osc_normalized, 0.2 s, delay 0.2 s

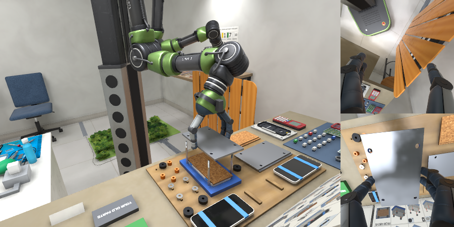R 359 -440 129, 0 0 -100, 78 63 0, 95, tips 0 -57 146, 12 55 147, -12 55 147. L 372 260 210, 1 0 -100, 38 92 0, 126, tips 0 75 145, 12 -74 147, -12 -74 147. Base. Camera 377 -976 429, -23 90 -37, 97 22 -7

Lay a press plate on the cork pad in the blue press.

[0.007, 0.002, -0.040, 0.000, 0.000, 0.000, -0.26, 0.000, 0.000, 0.000, 0.000, 0.000, 0.000, 0.000, 0.000, 0.000, 0.002, 0.000, -0.001, 0.000, 0.000, 0.000, -1.00, 0.000, 0.000, 0.000, 0.000, 0.000, 0.000, 0.000, 0.000, 0.000, 0.000, 0.000, 0.000]
